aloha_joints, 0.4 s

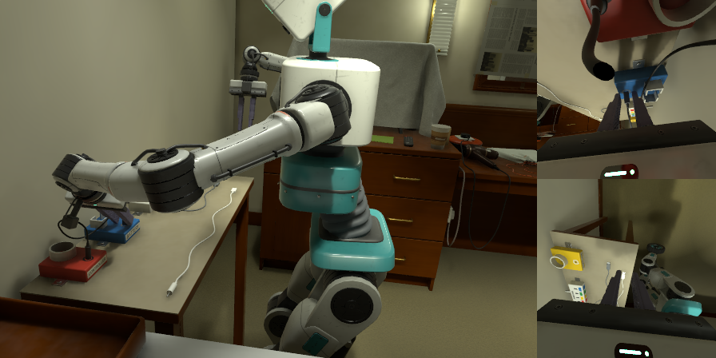R joints 102 100 -90 111 -70 97 -74, 312 -432 189, 1 31 -95, -100 2 0, 25. L joints 70 42 -83 76 -60 60 -73, 529 107 56, -1 -70 -71, 100 -2 0, 26. Torso joints 335. Base. Camera 62 1032 527, 10 -94 -34, -99 -12 5
[1.216, 0.742, -1.452, 1.326, -1.039, 1.046, -1.282, 0.20, 1.782, 1.738, -1.572, 1.934, -1.221, 1.702, -1.293, 0.19, 0.335, 0.000, 0.000, 0.000]

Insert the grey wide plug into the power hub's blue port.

[1.230, 0.776, -1.440, 1.337, -1.027, 1.078, -1.289, 0.20, 1.782, 1.738, -1.572, 1.934, -1.221, 1.701, -1.294, 0.19, 0.335, 0.000, 0.000, 0.000]
